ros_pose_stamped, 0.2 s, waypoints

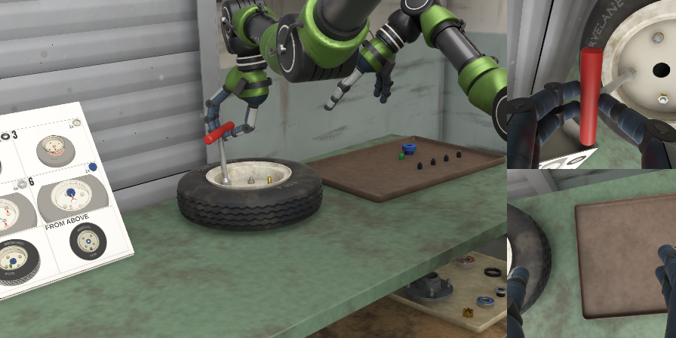R 633 -303 204, 53 -6 -85, -12 -99 0, 126, tips 0 -75 146, 12 74 147, -12 74 146. L 744 -16 174, 50 22 -84, -77 -33 -55, 14, tips 0 14 145, 12 -18 147, -12 -17 147. Base. Camera -344 849 505, 72 -63 -29, -66 -75 -4
right_pose: {position: {x: 0.6329, y: -0.3035, z: 0.2038}, orientation: {x: 0.960, y: -0.059, z: 0.275, w: 0.016}}
right_gripper: {position: 0.1261}
right_thumb: {thumb_x: 0.0000, thumb_y: -0.0749, thumb_z: 0.1456}
right_index: {index_x: 0.0115, index_y: 0.0744, index_z: 0.1468}
right_middle: {middle_x: -0.0115, middle_y: 0.0742, middle_z: 0.1463}
left_pose: {position: {x: 0.7441, y: -0.0162, z: 0.1741}, orientation: {x: -0.802, y: 0.525, z: -0.155, w: 0.239}}
left_gripper: {position: 0.0137}
left_thumb: {thumb_x: 0.0000, thumb_y: 0.0138, thumb_z: 0.1451}
left_index: {index_x: 0.0115, index_y: -0.0175, index_z: 0.1469}
left_middle: {middle_x: -0.0115, middle_y: -0.0166, middle_z: 0.1466}
base: {forward: 0.0000, left: 0.0000, turn_left: 0.000}

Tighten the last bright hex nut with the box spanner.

right_pose: {position: {x: 0.6328, y: -0.3035, z: 0.2040}, orientation: {x: 0.959, y: -0.059, z: 0.275, w: 0.016}}
right_thumb: {thumb_x: 0.0000, thumb_y: -0.0751, thumb_z: 0.1460}
right_index: {index_x: 0.0115, index_y: 0.0743, index_z: 0.1468}
right_middle: {middle_x: -0.0115, middle_y: 0.0741, middle_z: 0.1463}
left_pose: {position: {x: 0.7439, y: -0.0162, z: 0.1757}, orientation: {x: -0.802, y: 0.525, z: -0.155, w: 0.239}}
left_gripper: {position: 0.0000}
left_thumb: {thumb_x: 0.0000, thumb_y: -0.0113, thumb_z: 0.1319}
left_index: {index_x: 0.0115, index_y: 0.0045, index_z: 0.1379}
left_middle: {middle_x: -0.0115, middle_y: 0.0044, middle_z: 0.1376}
base: {forward: 0.0000, left: 0.0002, turn_left: 0.000}
